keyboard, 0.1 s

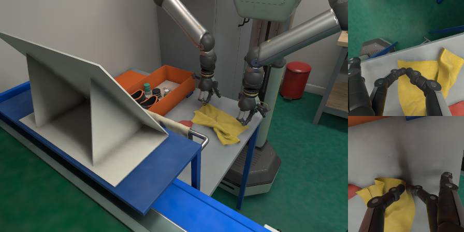R 127 674 977, -1 100 0, 67 1 74, 0, tips 0 -11 143, 23 84 143, 0 7 145, -23 87 141. L 281 673 804, -1 100 1, -83 0 -55, 0, tips 0 8 145, 23 -96 135, 0 -6 147, -23 -96 134. Base. Camera 711, -3 61 79, 100 5 0

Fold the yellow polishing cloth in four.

L> index 0 -1 0 middle 0 -1 1
